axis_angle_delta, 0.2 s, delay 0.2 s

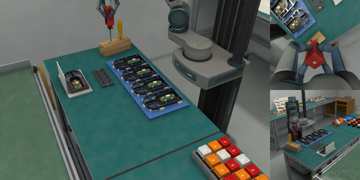R 379 -420 1069, 0 1 -100, 11 -99 -1, 36, tips 0 -27 156, 26 0 157, 0 27 156, -28 0 156. Base. Camera 936 941 1675, -37 -69 -62, -88 47 -1

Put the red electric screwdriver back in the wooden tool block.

position: 0.3 -2.3 -0.4; rotation: -0.59 -0.20 -0.78 0.8; gripper: 2.0; thumb: 0.0 2.1 -1.0; index: -3.4 -0.9 -2.1; middle: 0.1 -2.6 -1.4; ring: 3.3 -1.0 -1.9
base: 0.0 0.0 0.0
